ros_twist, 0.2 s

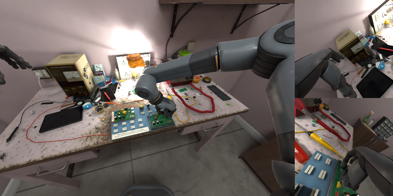R 460 -94 44, 1 1 -100, 6 -100 -1, 0, tips 17 34 108, 25 57 109, 6 44 63, -13 42 57. L 468 500 283, -1 0 -100, -98 -20 1, 96, tips 17 13 122, 29 -106 123, 6 -107 125, -18 -107 121. Base. Head 0 43. Camera 133 0 465, 73 0 -68, 0 -100 0

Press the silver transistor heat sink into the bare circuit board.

right_twist: {linear: {x: 0.003, y: 0.003, z: 0.011}, angular: {x: 0.00, y: 0.00, z: 0.00}}
right_gripper: {position: 0.003}
right_thumb: {thumb_x: 0.000, thumb_y: 0.000, thumb_z: 0.000}
right_index: {index_x: 0.000, index_y: 0.007, index_z: 0.000}
right_middle: {middle_x: 0.000, middle_y: -0.005, middle_z: 0.030}
right_ring: {ring_x: -0.001, ring_y: -0.003, ring_z: 0.019}
left_twist: {linear: {x: 0.000, y: 0.000, z: 0.000}, angular: {x: 0.00, y: 0.00, z: 0.00}}
left_gripper: {position: 0.096}
left_thumb: {thumb_x: 0.000, thumb_y: 0.000, thumb_z: 0.000}
left_index: {index_x: 0.000, index_y: 0.000, index_z: 0.000}
left_middle: {middle_x: 0.000, middle_y: 0.000, middle_z: 0.000}
left_ring: {ring_x: 0.000, ring_y: 0.000, ring_z: 0.000}
cmd_vel: {linear: {x: 0.000, y: 0.000}, angular: {z: 0.00}}
head: {pan: 0.00, tilt: 0.00}
